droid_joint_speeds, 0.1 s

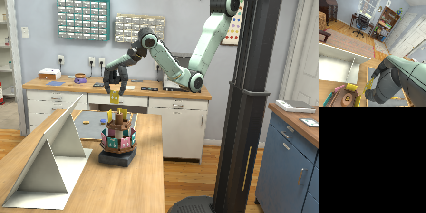R joints -29 21 111 -31 -106 48, 606 195 294, 5 9 -99, 84 -55 0, 23, tips 19 27 149, 19 86 150, 8 52 87, -14 48 78. Torso joints 829. Base. Camera 639 1329 601, -19 -93 -31, -98 18 6

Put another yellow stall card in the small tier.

[-0.23, 0.32, -0.56, 0.25, -0.02, -0.14, 0.82, 0.000, 0.000, 0.000, 0.000, 0.000, 0.000, 0.000, 0.000, 0.000, 0.000, 0.000, 0.000, 0.000, 0.000, 0.000, 0.00]
